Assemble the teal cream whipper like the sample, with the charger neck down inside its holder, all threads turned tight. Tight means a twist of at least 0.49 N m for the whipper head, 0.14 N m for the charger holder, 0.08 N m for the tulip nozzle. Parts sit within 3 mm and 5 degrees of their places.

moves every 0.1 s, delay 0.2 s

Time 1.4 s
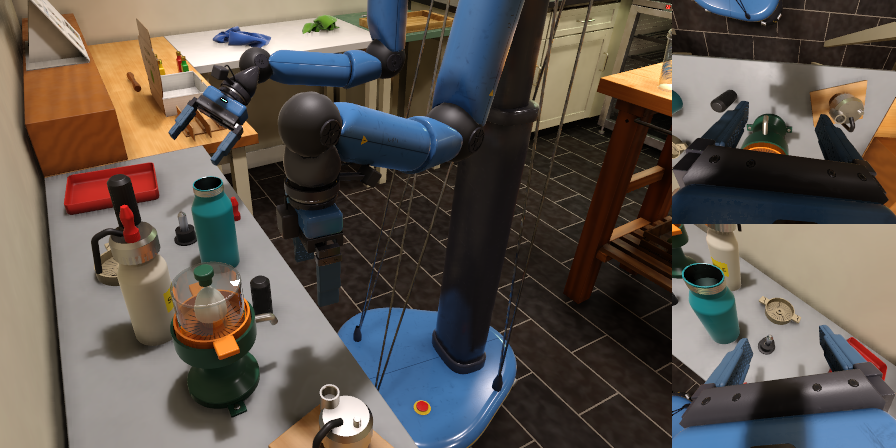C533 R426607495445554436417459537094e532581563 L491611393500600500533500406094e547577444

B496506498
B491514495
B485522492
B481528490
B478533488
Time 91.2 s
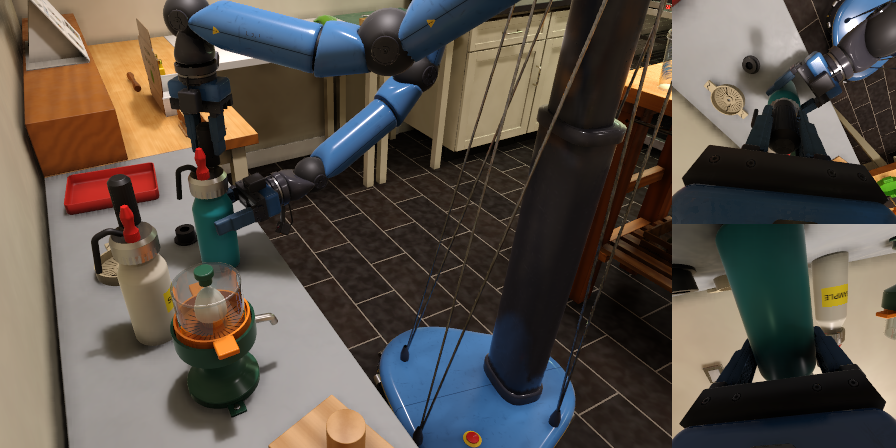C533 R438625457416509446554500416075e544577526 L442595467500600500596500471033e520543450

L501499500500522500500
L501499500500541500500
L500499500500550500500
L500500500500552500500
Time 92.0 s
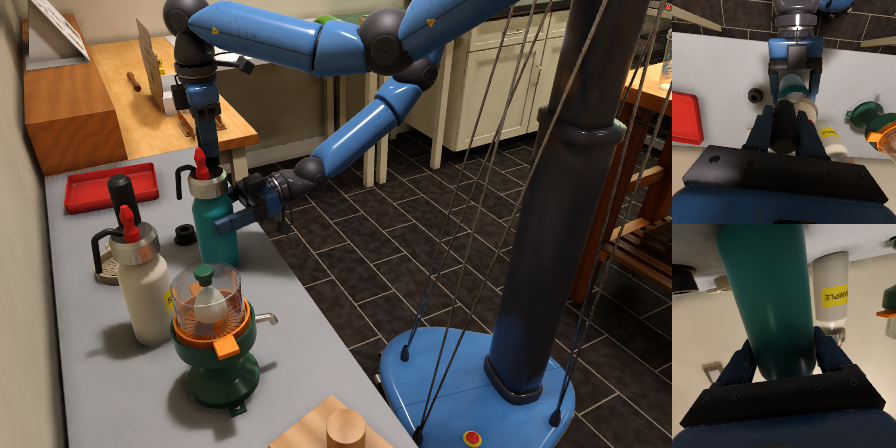C533 R438625457416510446554500416075e544577526 L442595467500600500526500403032e520543450

L501499501500552500500
L501499501500552500500
L500499501500552500500
L500499501500552500500
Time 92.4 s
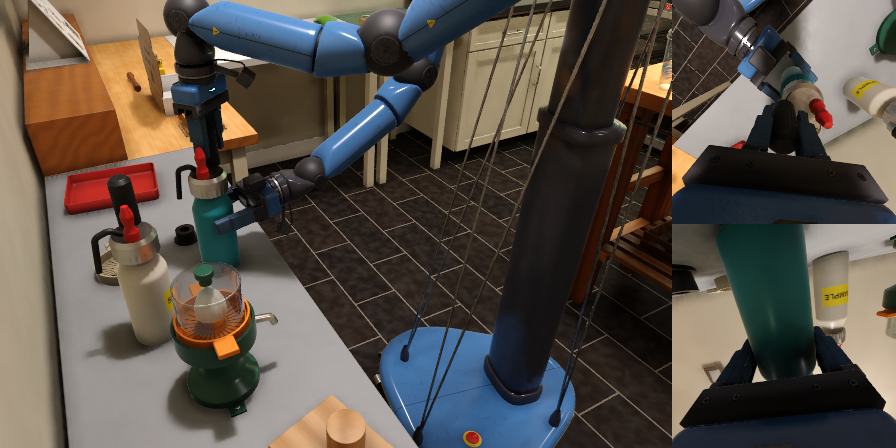C533 R438625457416509446554500416075e544577526 L442595467500600500449500414032e520543450

L501499501500551500500
L501499501500552500500
L501499501500552500500
L501499501500552500500
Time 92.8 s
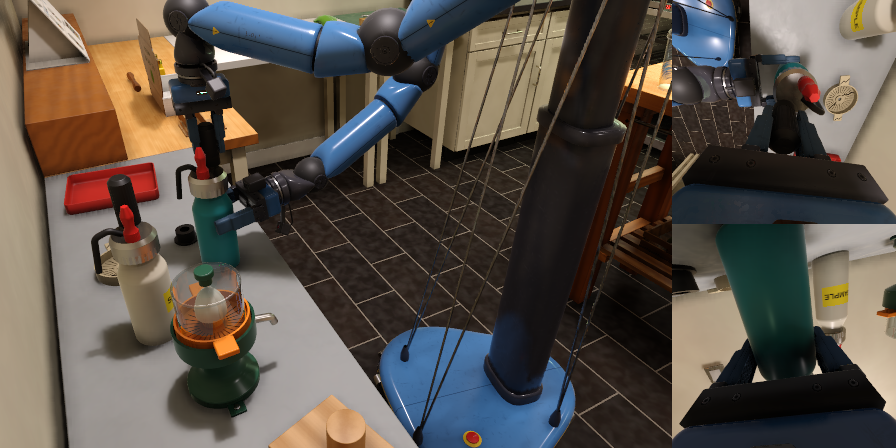C533 R438625457416509446554500416075e544577526 L442595467500600500403500475032e520543450

L501499501500552500500
L501499501500552500500
L501499501500552500500
L501499501500552500500
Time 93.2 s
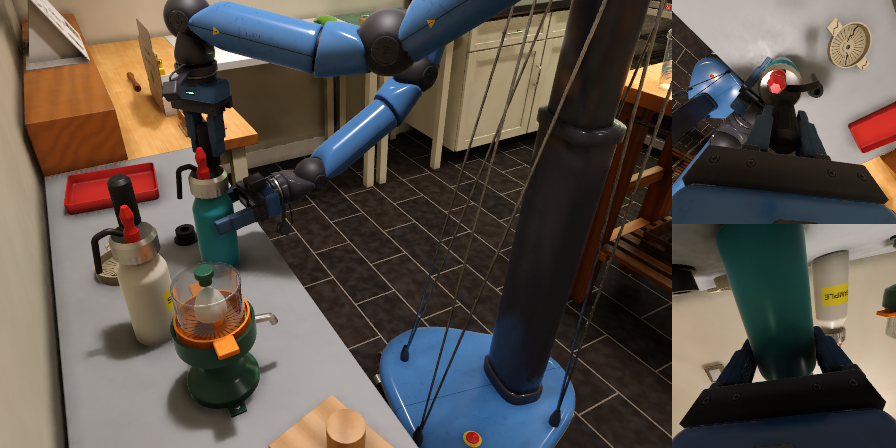C533 R438625457416509446554500416075e544577526 L442595467500600500414500552032e520543450

L501499501500552500500
L501499501500548500510
L501499500500533500509
L501499500500516500500
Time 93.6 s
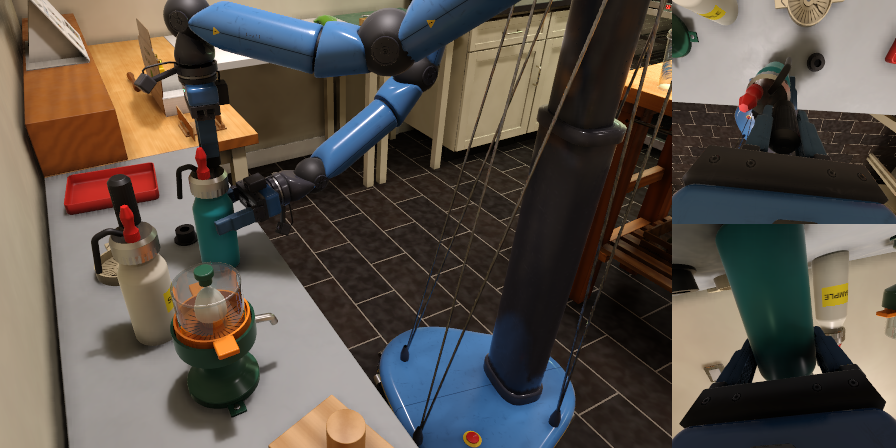C533 R438625457416509446554500416075e544577526 L442595467500600500476500597032e520543450

L501499500500506500500
hold
L501500500
hold
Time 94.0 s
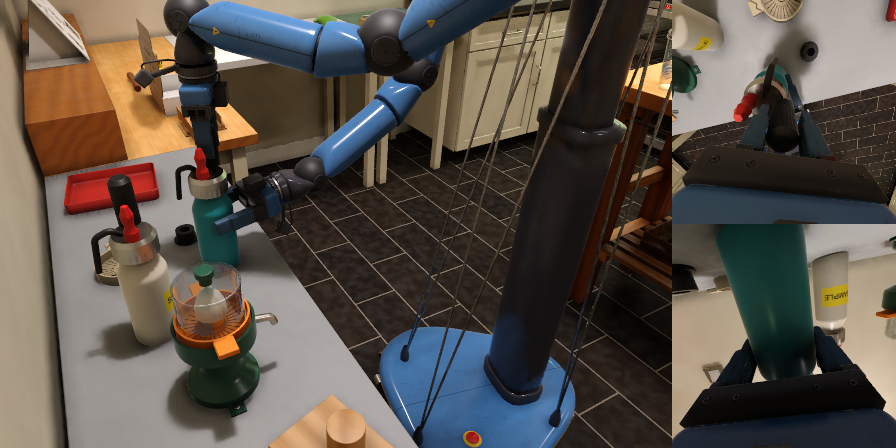C533 R438625457416510446554500416075e544577526 L442595467500600500499500600041e520543450

hold
hold
L501499500500478500500
L501499500500455500500
L501500500500448500500
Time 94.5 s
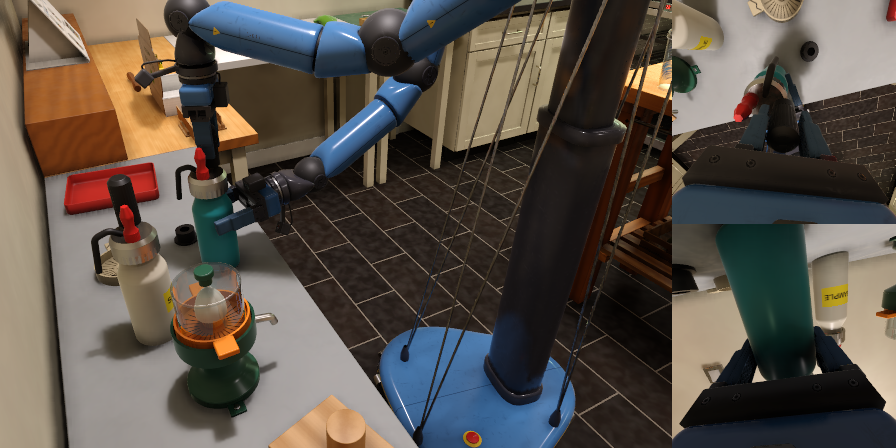C533 R438625457416509446554500416075e544577526 L442595467500600500495500600041e520543450

L500500500500448500500
L500499500500447500500
L501499500500447500500
L501500500500448500500
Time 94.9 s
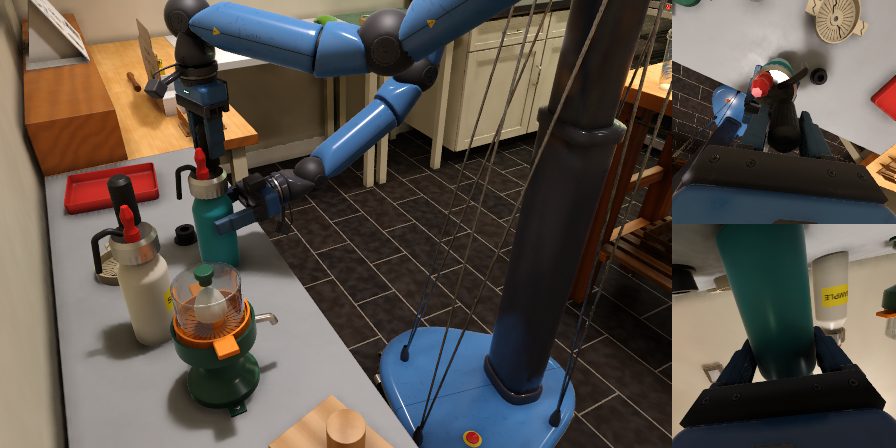C533 R438625457416509446554500416075e544577526 L442595467500600500425500567041e520543450

L501500500501448500500
L500499500501448500500
L501499500500448500500
L500499500500447500500
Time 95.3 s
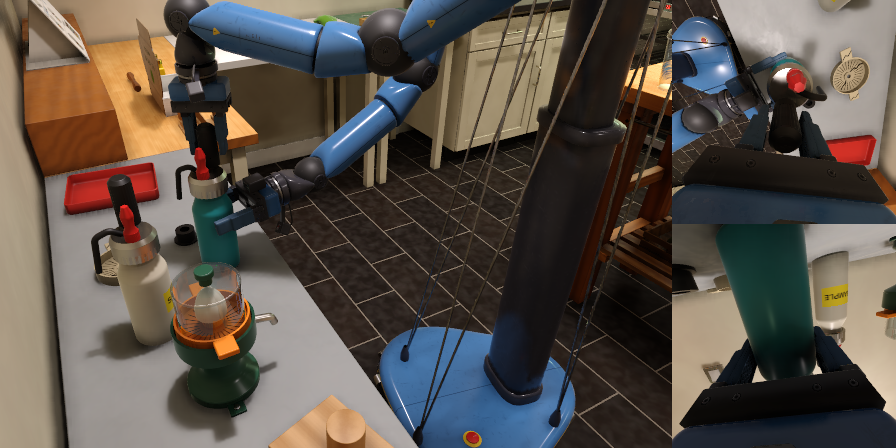C533 R438625457416509446554500416075e544577526 L442595467500600500400500493041e520543450

L501500500500447500500
L501499500500448500500
L501499501500448500500
L500499500501448500500
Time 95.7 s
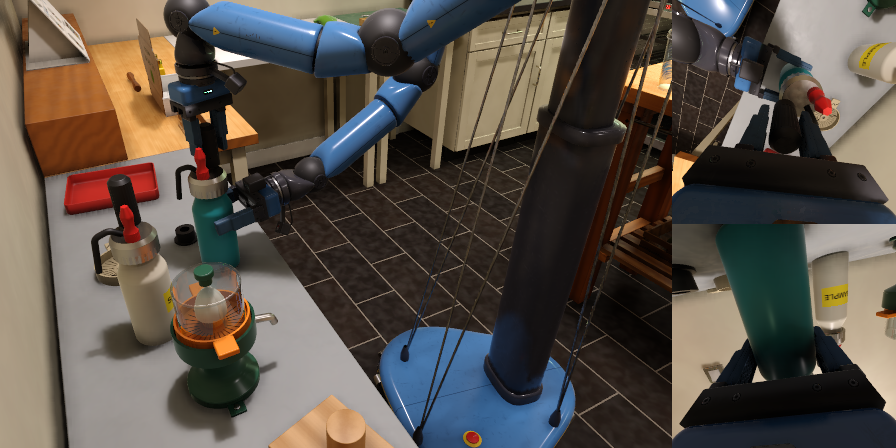C533 R438625457416509446554500416075e544577526 L442595467500600500436500423041e520543450

L500500500501448500500
L501500500500447500500
L501499500500447500500
L500499500500448500500
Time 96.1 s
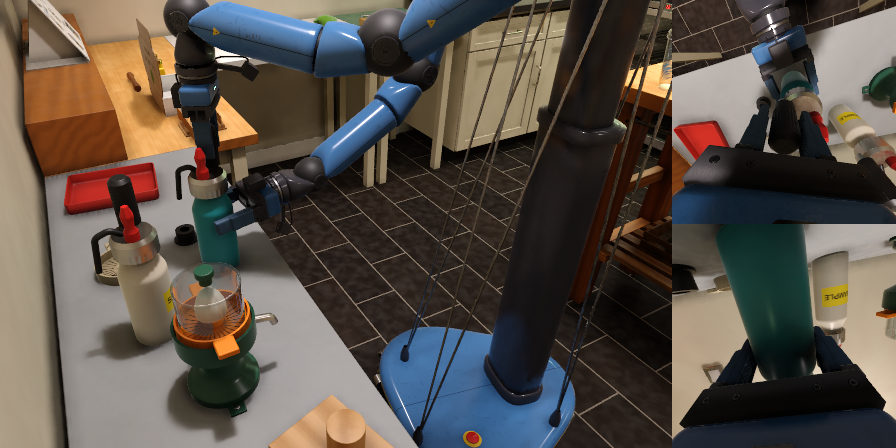C533 R438625457416509446554500416075e544577526 L442595467500600500510500401041e520543450

L500500500500448500500
L501500500501447500500
L501500500501451500500
L500499500500470500500
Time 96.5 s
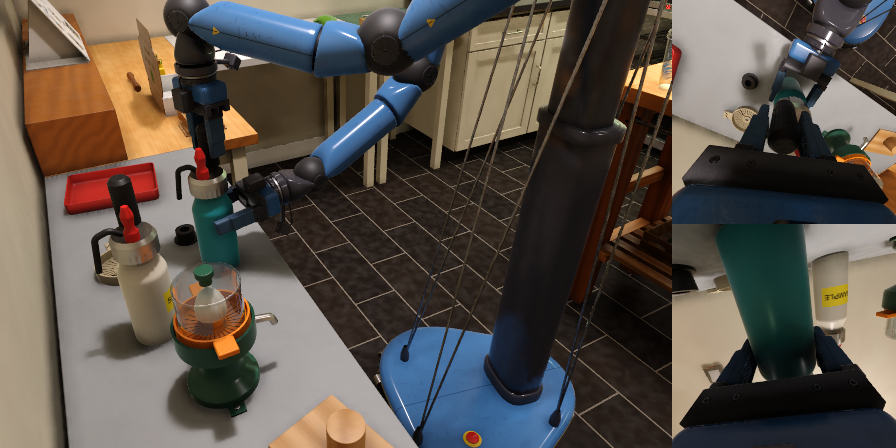C533 R438625457416509446554500416075e544577526 L442595467500600500579500438041e520543450

L500499500500490500500
hold
L501499500500500500487
L501499500
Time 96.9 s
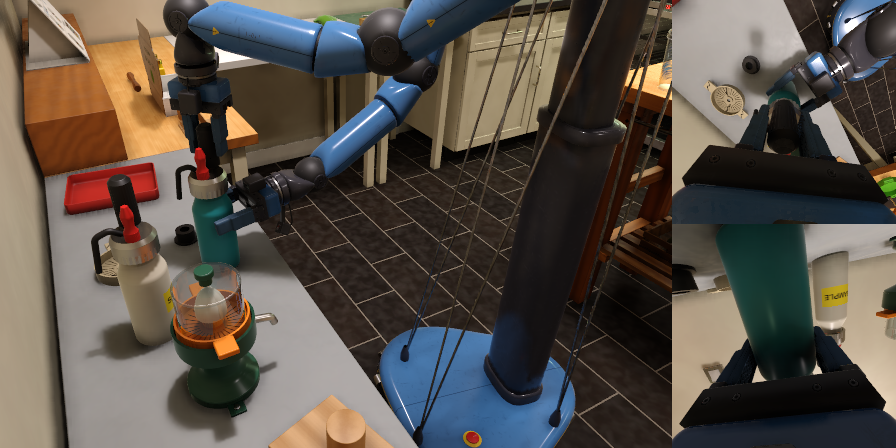C533 R438625457416509446554500416075e544577526 L442595467500600500596500471041e520543450

hold
hold
hold
hold
L501500500500504500493
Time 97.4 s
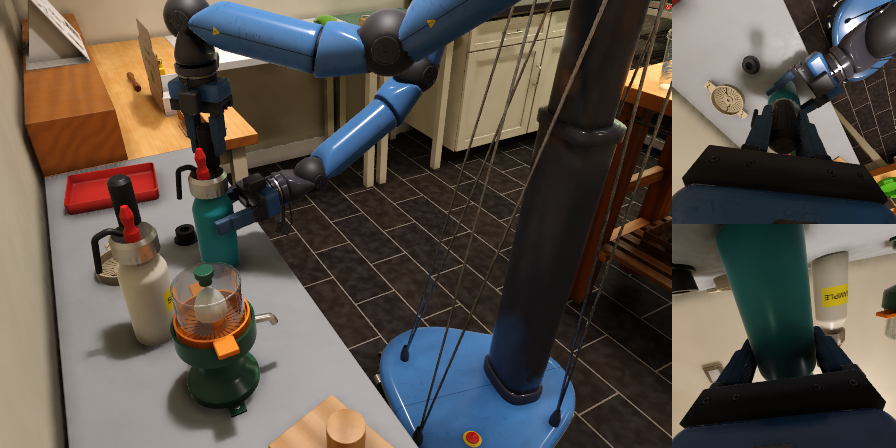C533 R438625457416509446554500416075e544577526 L442595467500600500596500471033e520543450

L501500500500523500504
L501500500500542500500
L500500500500551500500
L500500500500553500500
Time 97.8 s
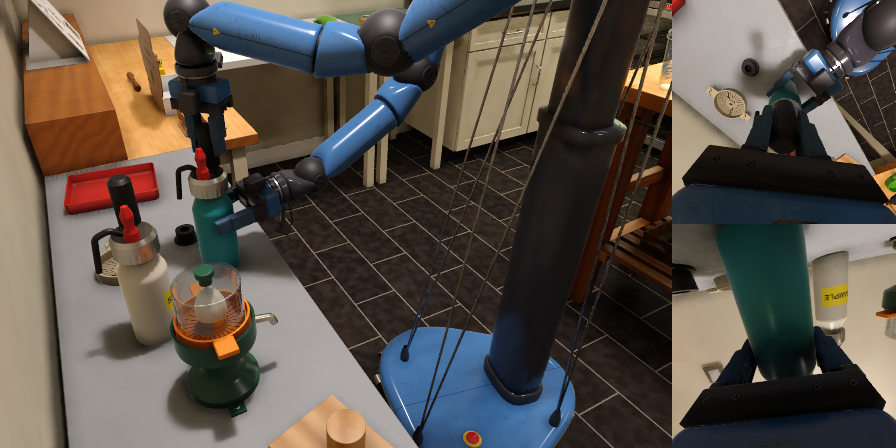C533 R438625457416509446554500416075e544577526 L442595467500600500590500457033e520543450

L501500500500553500500
L501500500500553500500
L501500500500554500500
L500500501500554500500
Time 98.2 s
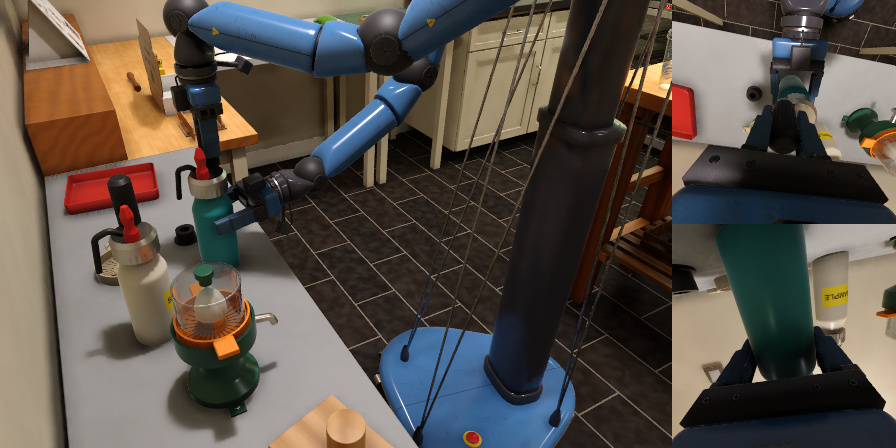C533 R438625457416509446554500416075e544577526 L442595467500600500533500406033e520543450

L500500501500553500500
L501500501500553500500
L501500501500553500500
L501500501500553500500
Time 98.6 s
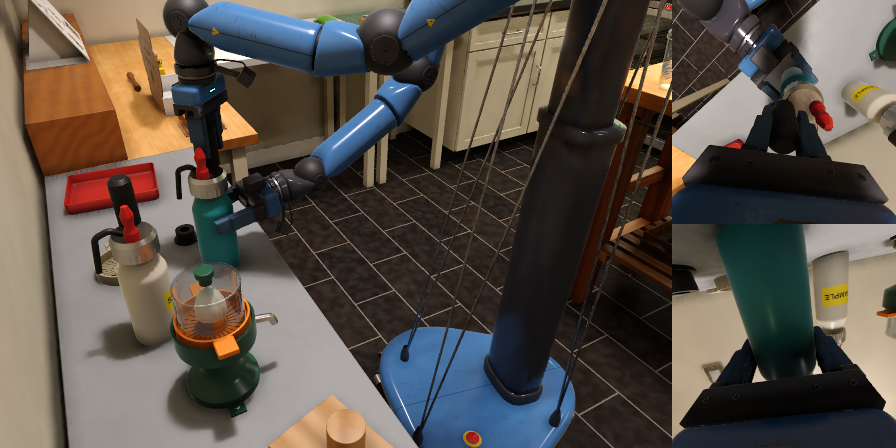C533 R438625457416509446554500416075e544577526 L442595467500600500454500411033e520543450

L501500501500553500500
L501500501500553500500
L501500501500553500500
L501500501500554499500
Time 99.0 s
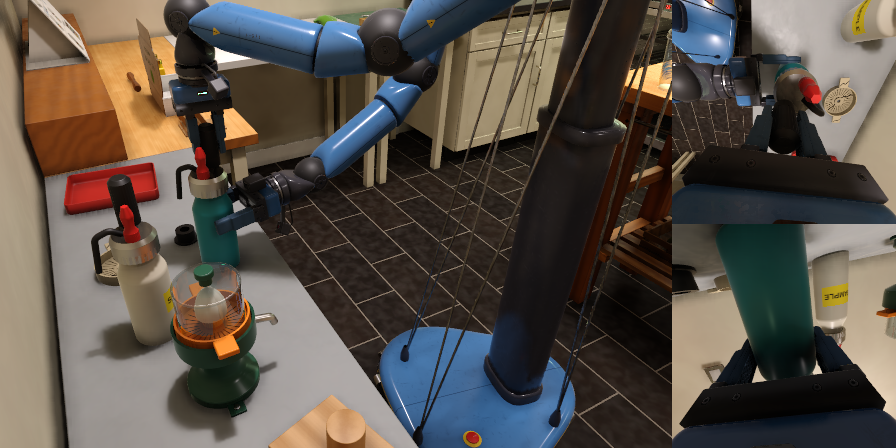C533 R438625457416509446554500416075e544577526 L442595467500600499404500472033e520543450

L501500501500554499500
L501500501500553500500
L501500501500553500500
L501500500500552499500
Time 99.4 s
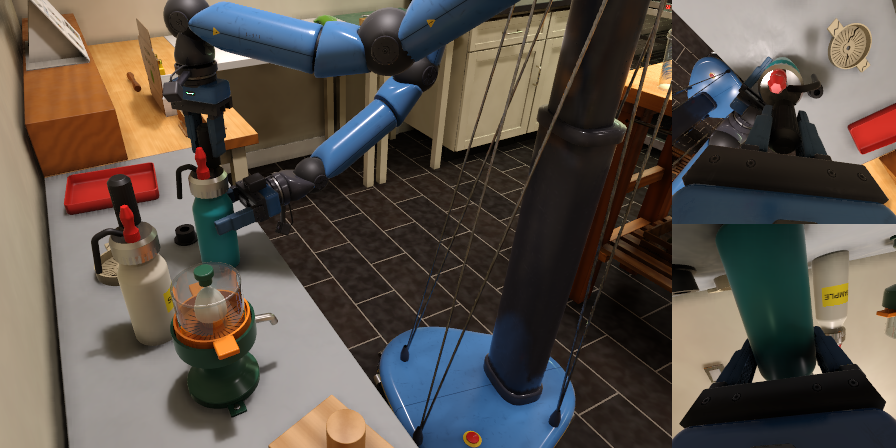C533 R438625457416509446554500416075e544577526 L442595467500600499414500551033e520543450

L501500500500545499500
L502500500500536500500
L502500500500525500500
L501500500500516499500
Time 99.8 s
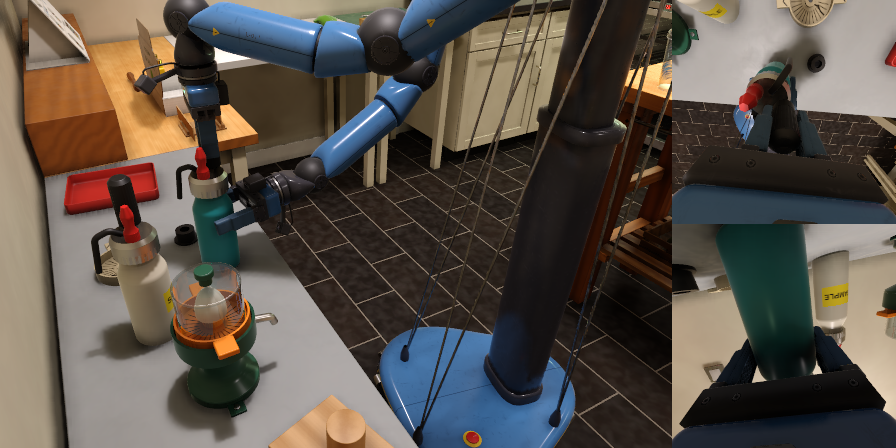C533 R438625457416509446554500416075e544577526 L442595467500600500472500596033e520543450

L501500500500509499500
hold
hold
R500499500500499500519 L501500500500500500510
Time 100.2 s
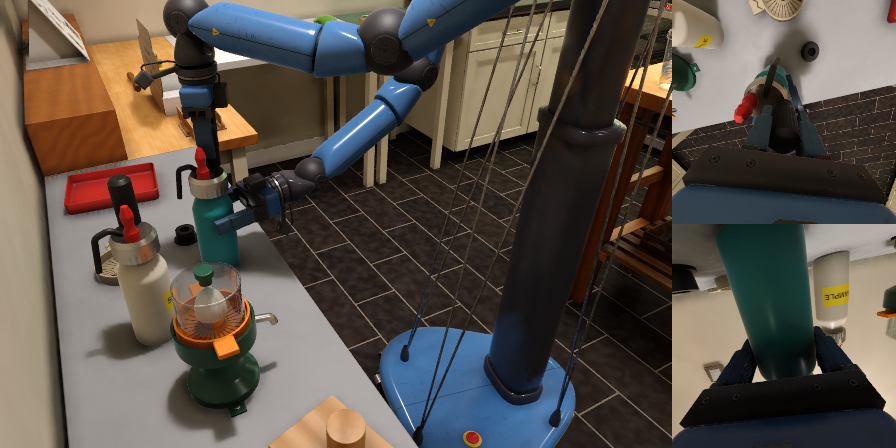C533 R438625457416509447554500416075e544577526 L442595467500600500498500600034e520543450

L501500500500500500508
hold
hold
hold
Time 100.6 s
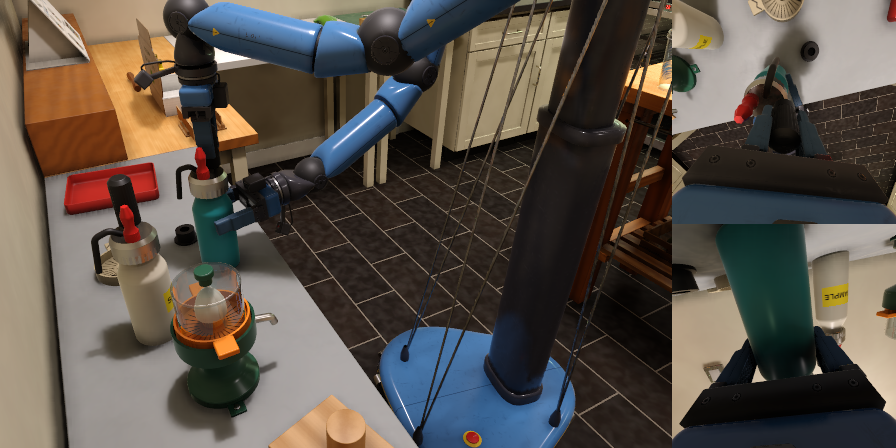C533 R438625457416509446554500416082e544577526 L442595467500600500498500600033e520543450

L500499500
R502500500 L500498500
R506499503 L500495500
R511498507 L500490500
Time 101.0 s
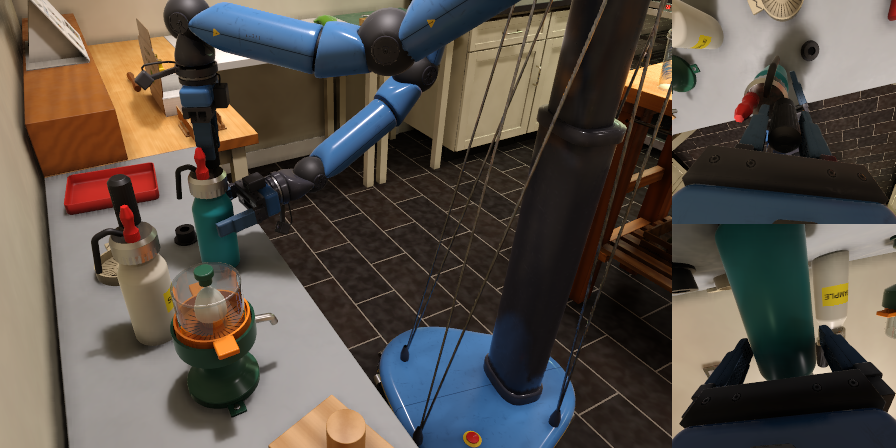C533 R438625457416509446554500416094e544577526 L442595467500600500499500600041e520543450

R519498513 L501482501
R527497519501501498500 L501475501500500501500
R532497526504501493500 L503470501500497502500
R534497532508502488500 L506468502501493505500
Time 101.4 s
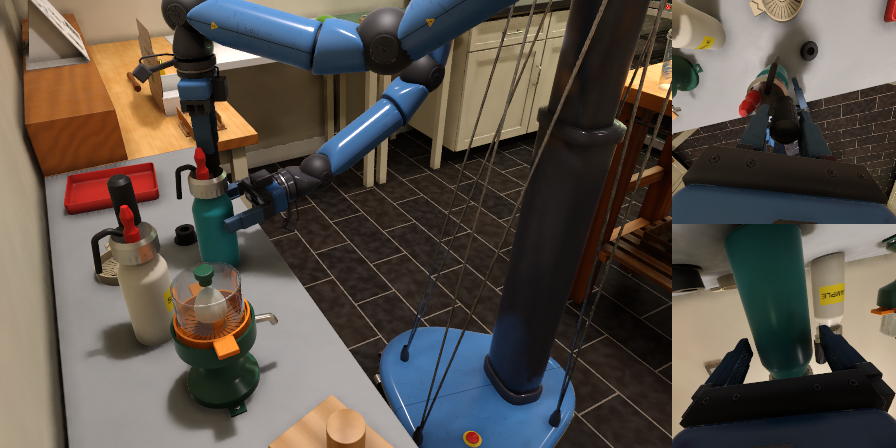C533 R443625460416509446554500416094e550579529 L442591467500600500499500600041e520543450

R530498537511503482500 L512471505504485510500
R525498538513504478500 L517476507506478515500
R519498536513505478500 L523484508510472517500
R515499533512506479500 L528490509515468519500
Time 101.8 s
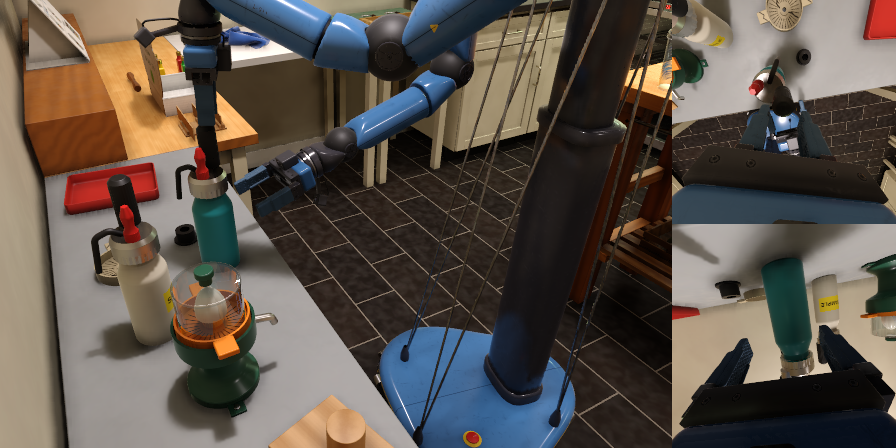C533 R457624474419531451552499414094e570581542 L445578468491600502487496599041e523547450

R511499527510505482500 L532495511520465520500
R508499519508504487500 L537499513526463520500
R505500512505502492500 L538501514530465518500
L536502513531470514500
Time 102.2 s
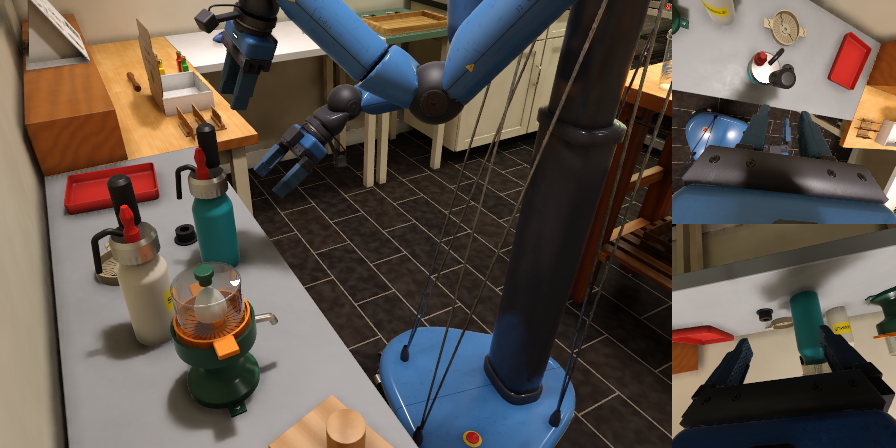C533 R465623488430562464545499411094e577580545 L457572472460591512449467579041e543565448

L529501510527477511500
L519500507520486508500
R499500500 L510501504512493504500
L503501502505497501500
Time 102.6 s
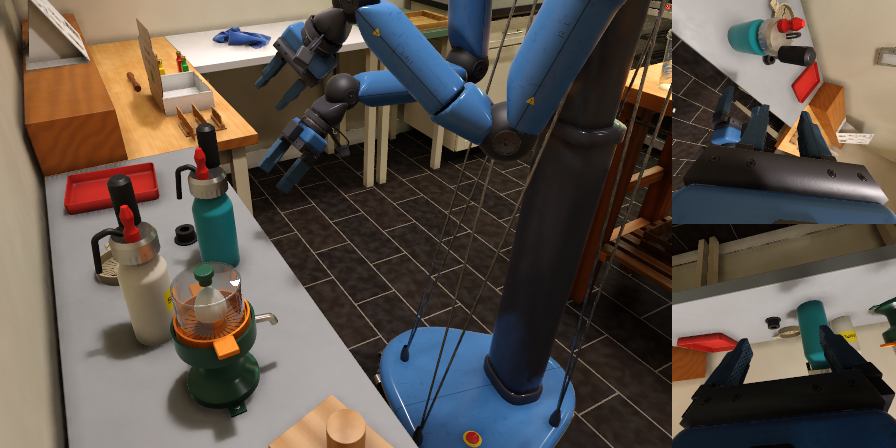C533 R466623491434568468544500410094e577580545 L472573477434571523434430528041e571578442

hold
L500500500
hold
hold
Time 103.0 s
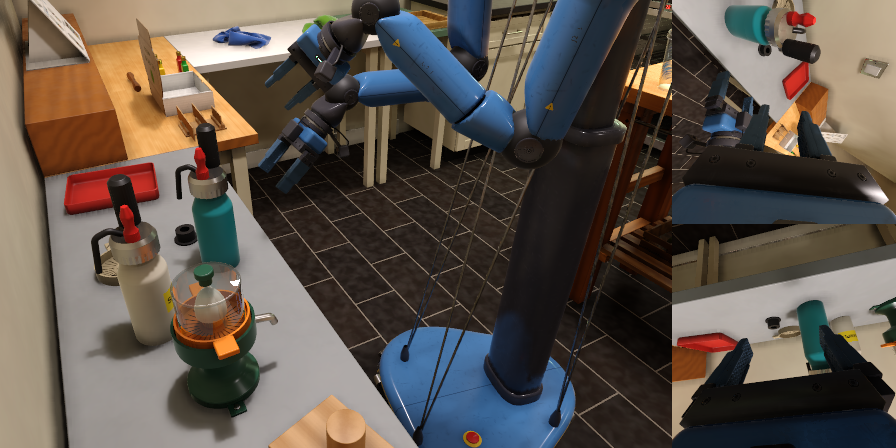C533 R466623491434568468544500410094e577580545 L474573478430566526436425516041e578579440

hold
hold
hold
hold
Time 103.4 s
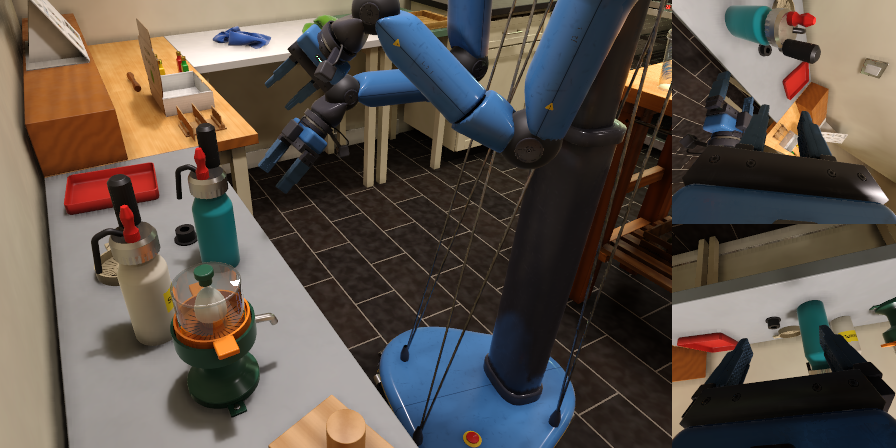C533 R466623491434568468544500410094e577580545 L475573478430566526436425516041e578579440

hold
hold
hold
hold
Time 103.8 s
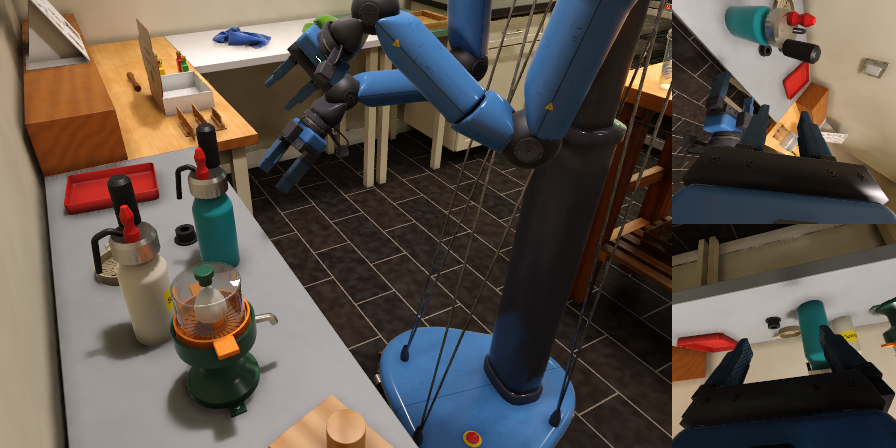C533 R466623491434568468544500410094e577580545 L474573478430566526435425516041e578579440

hold
L500500500
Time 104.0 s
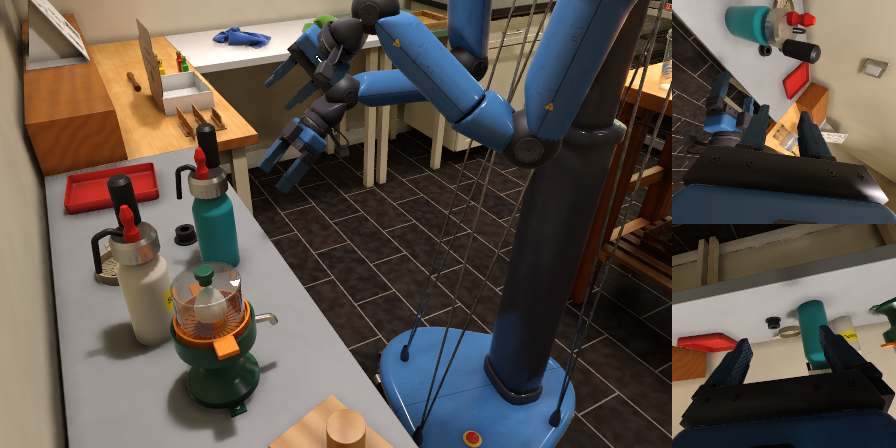C533 R466623491434568468544500410094e577580545 L475573478430566526435425516041e578579440

done
